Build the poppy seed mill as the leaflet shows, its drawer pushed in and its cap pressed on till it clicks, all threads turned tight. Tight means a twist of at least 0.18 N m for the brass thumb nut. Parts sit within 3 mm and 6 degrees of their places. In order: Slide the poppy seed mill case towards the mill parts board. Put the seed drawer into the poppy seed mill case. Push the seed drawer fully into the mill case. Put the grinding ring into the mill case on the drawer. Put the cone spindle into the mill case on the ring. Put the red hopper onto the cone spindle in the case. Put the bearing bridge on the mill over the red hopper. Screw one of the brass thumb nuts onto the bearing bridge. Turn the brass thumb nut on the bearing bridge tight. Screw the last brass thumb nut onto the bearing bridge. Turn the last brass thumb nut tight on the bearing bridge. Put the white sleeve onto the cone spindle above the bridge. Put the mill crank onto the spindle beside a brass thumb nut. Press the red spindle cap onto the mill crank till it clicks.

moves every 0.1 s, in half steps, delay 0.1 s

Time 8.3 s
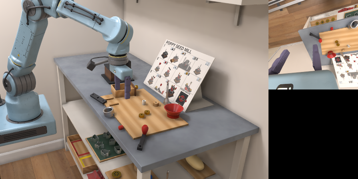C524 R486599469500600499457501590072e414533504

hold
R500494500
R500482500e500482500
R500464500e500464500
R500454500e500456500
R500452500e500458500
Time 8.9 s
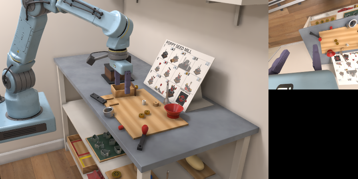C524 R486594469500600499457501590072e414529504

R500454500e500458500
R500462500e500458500
R500474500e502462498
R500490500
hold
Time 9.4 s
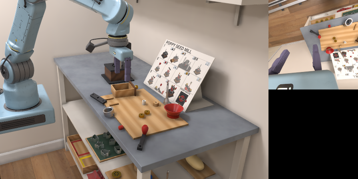C524 R486584470500600499457501590072e414518504

hold
hold
hold
R504502514
R506508533
R509514567500504500500
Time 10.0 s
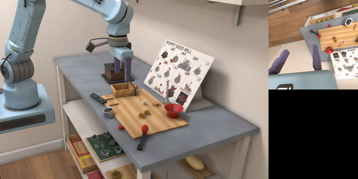C524 R487584470500600499457501590072e414517504

R506516596500510500500
R503518619500514500500
R502522629500516500500
R501524635500520500500
R499522635500522500500
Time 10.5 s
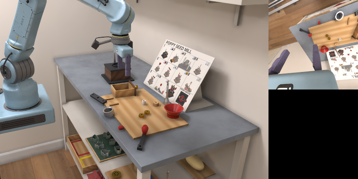C524 R488589497500600499465501594072e413513515

R496522631500522502500
R499522633500524502500
R499522633500526500500
R497522633500526500500
R496522631500526500500
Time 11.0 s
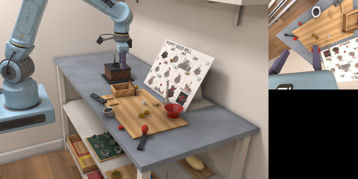C524 R487595534500600499487501599072e413512529

R496524631502526500500e523510539
R495524634502528500500
R495524632500528500500
R497524635500528500500
R497524635500528500500
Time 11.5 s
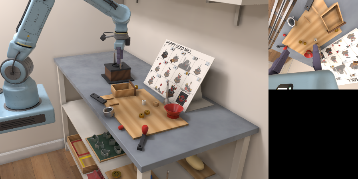C524 R485602570500600499513501599072e419514542

R495524634500528500500
R494524632502526500500
R494524632502526500500
R495526634500526500500
R495526632500524500500e526550577
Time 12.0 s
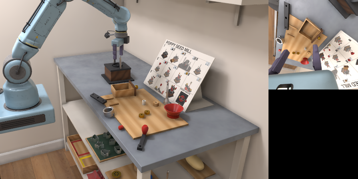C524 R483608607500600500538500592072e426523561

R497528633500522500500
R497528633502520500500
R495528632502520500500
R495530632500518500500
R495536624500514498500
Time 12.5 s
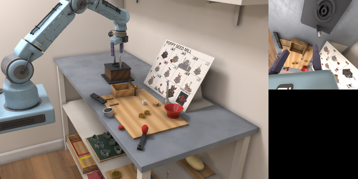C524 R481615644499600500557500582072e431540585

R496554597502508498500
R498570567502504500500
R502572530
R501564508
R500542498
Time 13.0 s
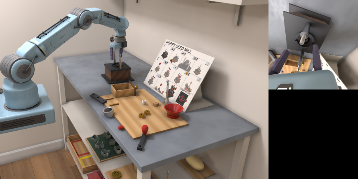C524 R480631666499600500563501578072e433561603

R502526498
R502510500
hold
hold
R500500500
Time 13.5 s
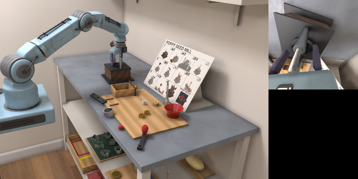C524 R480637666500600500563500578072e434563604

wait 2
R502500500500500498500
R506502501
R506504501
R506508501500502500500
R504510501
R500514500
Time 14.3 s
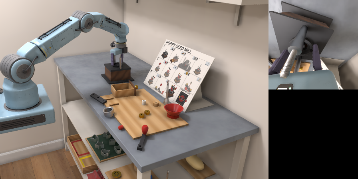C524 R482638667501600500563500577072e434564604

R500514500
R500510500
R498506498
hold
R498498498
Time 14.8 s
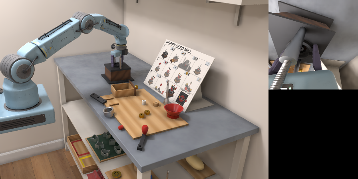C524 R481641667501600500563500577072e434566605

hold
R500500500500500500460
R500500500500500500460
R500500500500500500460
R500500500500500500460
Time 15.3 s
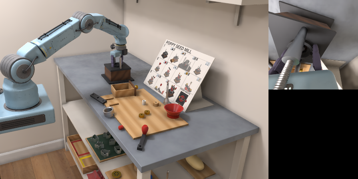C524 R481641666501600500564500577068e434565604

R500500500500500500490
R500500500500500500490
R500500500500500500490
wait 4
R498500496
R491500493
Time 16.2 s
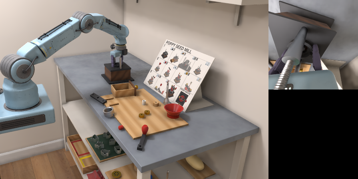C524 R481641666501600500564500577067e434565604

R484500486
R473500479e496466482
R466500474e493458479
R464500470e489456479
R462500469
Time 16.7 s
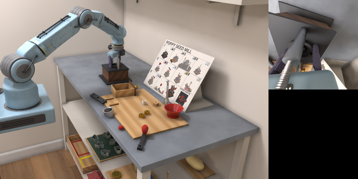C524 R477641662501600500563499577067e433559602

R462500469
R460500469
R460500469
R460498469
R462498471
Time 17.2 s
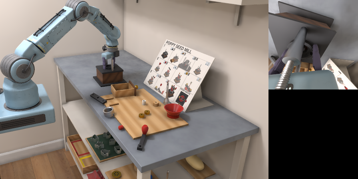C524 R468641655502600501563498578067e430549597

R460498471
R460498469
R462498471
R468498474
R475498481
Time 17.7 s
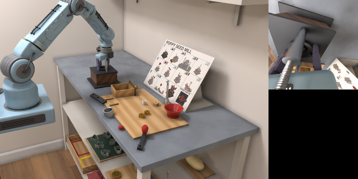C524 R460641648502600501563498578067e426541593

R480498486
R487498492
R491498495
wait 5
R493498495498500500510
hold
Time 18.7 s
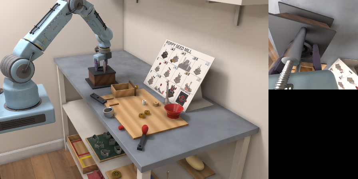C524 R458641647501600500563499577067e424539592

hold
R493498495500500502500
hold
hold
R496498497
R498496500
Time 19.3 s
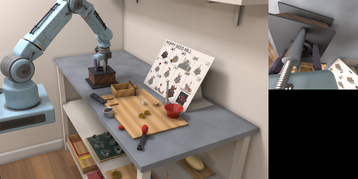C524 R458641647502600501563498577072e424539592

R500482500500500500500
R502464500
R507440495
R516426484500502500500e492468465
R541426455500510500500e502466449
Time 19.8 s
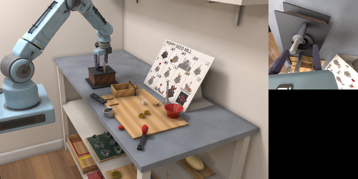C524 R459631646502600501564498577072e422536590

R567436421500516500500
R580456403500522502500
R586470396500528502460
R588486396500530502460
R590498396498532500460
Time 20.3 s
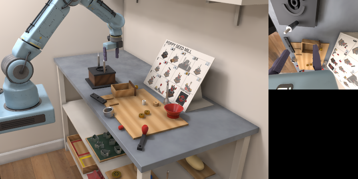C524 R479618623501600501578499563067e426528575

R589518394498532500461
R584540401500532500500
R568570419500528502500e557538473
R552590437500524502500e558546481
R533590460500518500500e547544492
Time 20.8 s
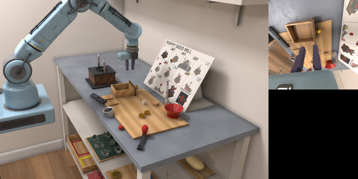C524 R500629598499600500592500539022e438534566

R514574482500510498500e531536502
R503550496500504498500
R502530498500502500500
R500512500
hold
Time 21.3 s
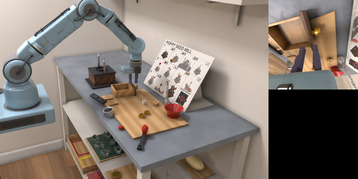C524 R504644594500600500595500532022e446543566

hold
hold
hold
R498510500
R496520502
R498530502
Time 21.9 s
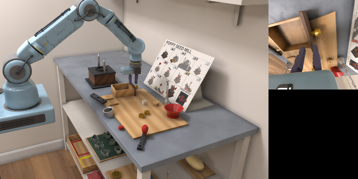C524 R503646594500600500595500532022e447543566

R500534502500500498500
R500528500
R498518500
R498508500
R498502498
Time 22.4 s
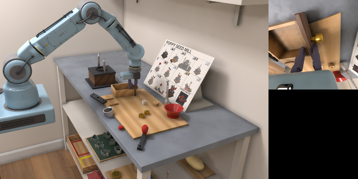C524 R503652594500600500595499532022e449547568

hold
hold
R500500500500500500478
hold
hold
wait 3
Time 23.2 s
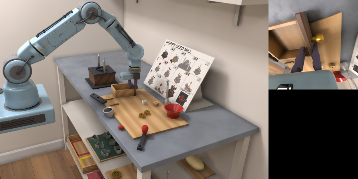C524 R503652594501600500595499532019e449547567

hold
hold
hold
hold
R511494509
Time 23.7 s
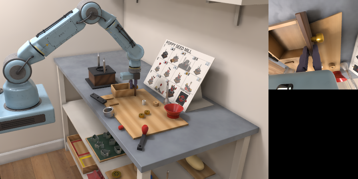C524 R503652594500600500595500532012e449547567

R525486521
R537476550
R541468582500498500500
R532470613500494500500
R522474628500492500500
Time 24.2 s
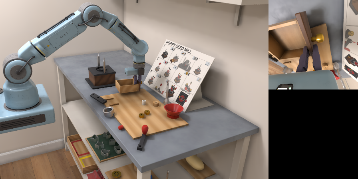C524 R510648605500600500595500532012e450552573

R511482634500492500500
R501488633500492498500
R484498627500492498500
R469508625502494498500
R456520596502496500500
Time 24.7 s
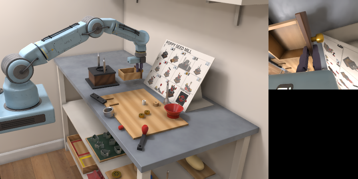C524 R511643640501600500592500539012e448570593

R451528559500498500500
R463522525500498500500
R475516509
R488506500
hold
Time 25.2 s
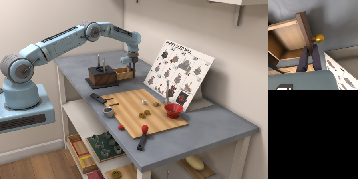C524 R500649655501600500591499541012e443575602

hold
hold
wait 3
R498504498
R494508499
R487510496
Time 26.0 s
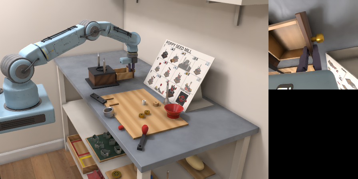C524 R499650655501600500591499541012e442575602

R483508494502500500500e501478490
R481504492
R481500490
R481500492
R485498494
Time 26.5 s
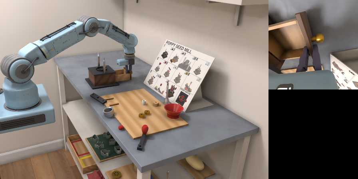C524 R495652653501600501591498542012e441569600

hold
hold
R500500500
hold
R498500498
R489498495
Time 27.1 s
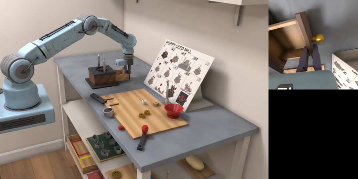C524 R493652652501600501591498542012e441567599

R477498491
R462500483
R451500478
R453500480
R462502485
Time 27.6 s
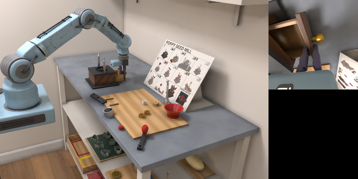C524 R485652648502600501591498542012e437559598

R474502489
R485502494
hold
R498500500
hold
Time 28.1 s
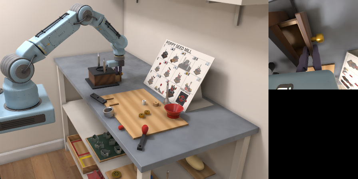C524 R480652646501600501591499542012e435554597

R500500500
hold
hold
R500500500500500500510
R500500500500500500507
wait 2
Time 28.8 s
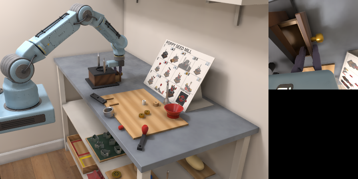C524 R480652646501600501591499542019e435554597

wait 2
R502494500
R504484501
R509460509
R515446520
R525476535
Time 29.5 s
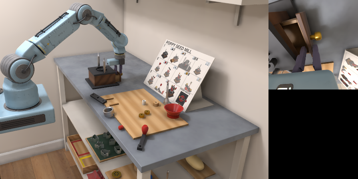C524 R481648647501600501591499542019e434553596

R532518544498502500500
R524538533
R510530515
R496514501
R489506495
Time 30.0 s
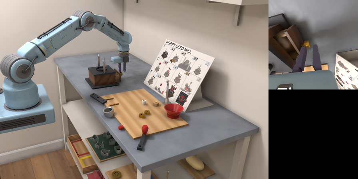C524 R486649655501600500591500541019e436563601

R479502493
R472502489
R472500487
R472500485
R476498489
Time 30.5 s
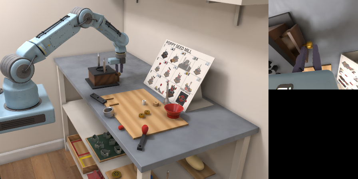C524 R481650652501600500591499541019e434558601

R481500492
R487500496
R494500497
hold
hold
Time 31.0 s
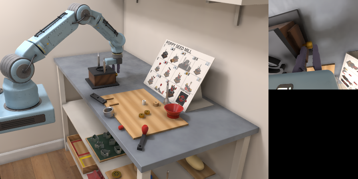C524 R476650650501600500591499541019e431554600

hold
R504486501
R508470501500498500500e504488487
R510440487500488500500
R508416467498476500500
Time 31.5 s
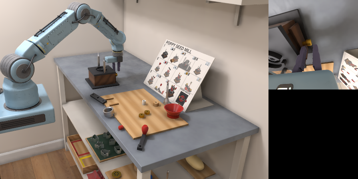C524 R477646650501600500591499543019e432553599

R497418430496460501500
R491434396494444501500
R486458373492434499500
R481480363490426497500
R478498362489420495500
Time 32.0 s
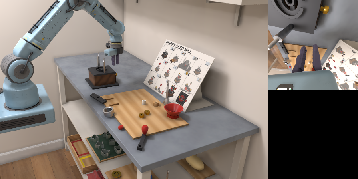C524 R476628625503600495561502579019e429534581

R478506360491418495539
R479514364493418495500
R479520364493416493500
R479524368495418491500e486472421
R479528368495420491500e490478421
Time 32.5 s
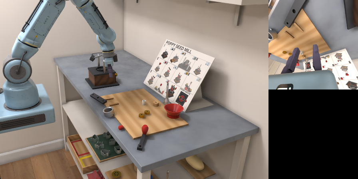C524 R471632588514599495487507599046e424520559

R479532370497424490500
R478536372499426490500
R478540376501434492500
R479542384501444494500
R484542403501460496500
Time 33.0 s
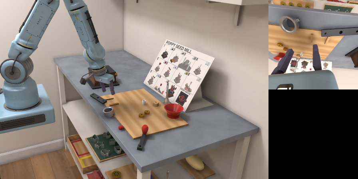C524 R466642553522597506428512568058e424517539

R486538425501476496500
R495528458500488498500
R502520484
R503512494
hold
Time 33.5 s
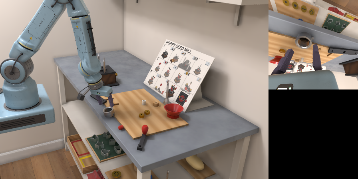C524 R464650539523597511417513555058e431522535

hold
hold
hold
R504510499
R508520499
R510530501500500498500
